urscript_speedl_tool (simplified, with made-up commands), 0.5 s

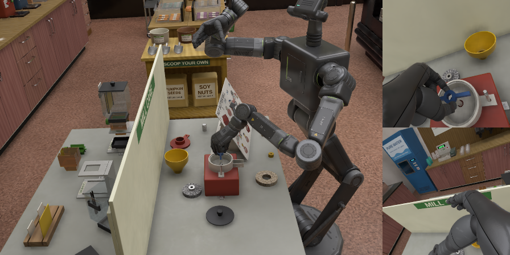R 38 508 1547, -14 51 -85, -99 2 17, 96, tips 15 -12 123, 21 106 124, 4 106 125, -13 107 122, -28 104 102. L 61 964 1436, -4 99 12, 96 0 29, 12, tips 16 -27 125, 15 -63 126, 7 -45 63, -10 -43 56, -22 -42 51. Base. Camera 1133, -3 50 86, 100 7 0

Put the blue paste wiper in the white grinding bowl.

right: speedl(in_tool([0.000, 0.000, 0.000, 0.00, 0.00, 0.00]), a=5)
right: rq_move(0)
right: set_thumb([0.000, 0.000, 0.000])
right: set_index([0.000, 0.000, 0.000])
right: set_middle([0.000, 0.000, 0.000])
right: set_ring([0.000, 0.000, 0.000])
right: set_little([0.000, 0.000, 0.000])
left: speedl(in_tool([-0.002, 0.000, 0.025, 0.00, 0.00, 0.02]), a=5)
left: rq_move(255)
left: set_thumb([-0.003, -0.001, 0.000])
left: set_index([0.000, -0.001, 0.002])
left: set_middle([0.000, 0.000, 0.000])
left: set_ring([0.000, 0.000, 0.000])
left: set_little([0.000, 0.000, 0.000])
set_base([0.000, 0.000, 0.000])
